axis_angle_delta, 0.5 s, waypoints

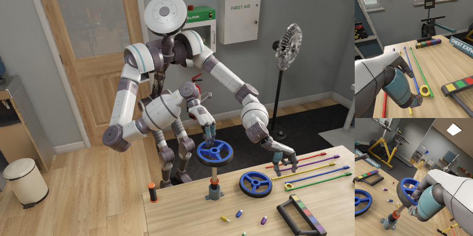R 725 -183 1056, 29 -9 -95, 92 -25 30, 9, tips 20 37 153, 27 67 154, 6 67 154. L 937 131 839, 39 -14 -91, -34 -94 -1, 38, tips 22 -18 153, 21 -98 154, 8 -54 93. Base. Camera 1427 -756 1774, -72 43 -54, 55 83 -8

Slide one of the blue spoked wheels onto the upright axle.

right position: 0.0 0.0 -10.9; rotation: -0.11 -0.99 0.05 0.2; gripper: 0.0; thumb: 0.4 3.4 -1.2; index: 0.2 -2.2 -1.0; middle: 0.1 -1.0 -0.5
left position: 0.0 0.0 0.0; gripper: 3.8; thumb: 0.0 0.0 0.0; index: 0.0 0.0 0.0; middle: 0.0 0.0 0.1
base: 0.0 0.0 0.0
